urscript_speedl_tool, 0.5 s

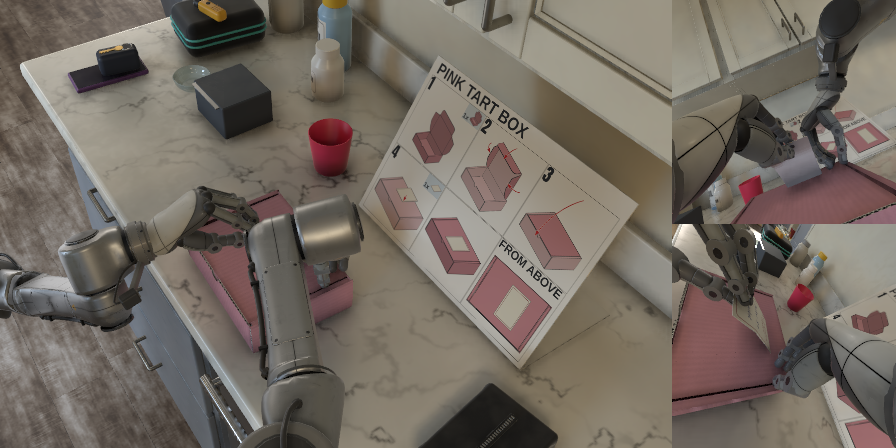R -13 894 786, 1 100 0, 6 0 100, 12, tips 16 36 134, 25 64 136, 6 65 135, -11 65 131. L -121 832 809, 85 48 22, -42 86 -28, 0, tips 17 -42 135, 25 -55 136, 6 -55 136, -12 -51 132. Base. Camera 976, 0 71 70, 100 0 0

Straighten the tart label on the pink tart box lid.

speedl(in_tool([0.032, 0.042, -0.059, 0.00, 0.00, 0.00]), a=5) # right
rq_move(224) # right
set_thumb([0.000, 0.000, 0.000]) # right
set_index([0.000, 0.000, -0.002]) # right
set_middle([0.000, 0.000, 0.000]) # right
set_ring([0.000, 0.000, 0.000]) # right
speedl(in_tool([-0.004, 0.053, 0.012, 0.00, -0.01, -0.01]), a=5) # left
rq_move(255) # left
set_thumb([-0.002, 0.000, -0.002]) # left
set_index([0.000, 0.000, 0.000]) # left
set_middle([0.000, 0.000, 0.000]) # left
set_ring([0.000, 0.000, 0.000]) # left
set_base([0.000, 0.000, 0.000])
